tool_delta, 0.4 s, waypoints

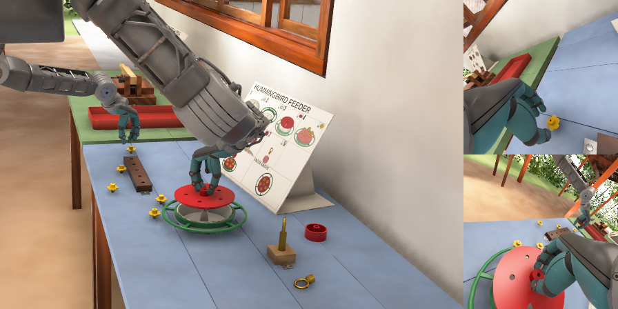R -31 541 1327, -2 100 3, -75 -3 66, 17, tips 15 30 124, 24 62 125, 6 61 125, -10 42 57. L -304 587 1830, 2 100 3, -45 4 -89, 31, tips 15 -24 124, 24 -70 125, 6 -70 125, -10 -41 66. Base. Camera 640, 2 32 95, 100 -6 0

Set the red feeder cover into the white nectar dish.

R495504505500500500485t501516495i499494498m500492497r500500500 L500501500500500500501t500500500i500500501m500500500r500500500 B500500500
